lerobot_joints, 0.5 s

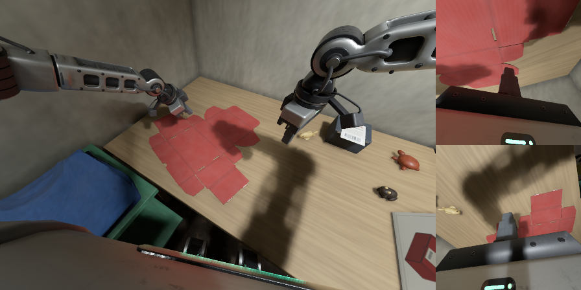R joints 118 33 -120 111 -72 70 18, 401 -126 180, 0 0 -100, -77 64 0, 0. L joints 97 46 -122 86 -89 30 -18, 583 223 79, 47 -29 -84, 80 54 26, 0. Torso joints 414. Base. Head 10 52. Camera 114 13 480, 61 11 -79, 18 -98 0
{"right_j1.pos": 118.4, "right_j2.pos": 33.4, "right_j3.pos": -120.1, "right_j4.pos": 110.9, "right_j5.pos": -71.9, "right_j6.pos": 70.1, "right_j7.pos": 17.5, "right_grip.pos": 0, "left_j1.pos": 96.6, "left_j2.pos": 45.8, "left_j3.pos": -122.2, "left_j4.pos": 86.3, "left_j5.pos": -89.4, "left_j6.pos": 30.2, "left_j7.pos": -18.1, "left_grip.pos": 0, "t1.pos": 413.7, "forward.pos": 0.0, "left.pos": 0.0, "turn_left.pos": 0.0, "pan.pos": 10.3, "tilt.pos": 51.9}

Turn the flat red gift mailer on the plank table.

{"right_j1.pos": 112.6, "right_j2.pos": 26.6, "right_j3.pos": -120.8, "right_j4.pos": 108.1, "right_j5.pos": -75.8, "right_j6.pos": 65.5, "right_j7.pos": 22.5, "right_grip.pos": 0, "left_j1.pos": 94.2, "left_j2.pos": 49.4, "left_j3.pos": -117.7, "left_j4.pos": 81.5, "left_j5.pos": -76.1, "left_j6.pos": 42.9, "left_j7.pos": -55.1, "left_grip.pos": 0, "t1.pos": 413.6, "forward.pos": 0.0, "left.pos": 0.0, "turn_left.pos": 0.0, "pan.pos": 10.3, "tilt.pos": 51.9}
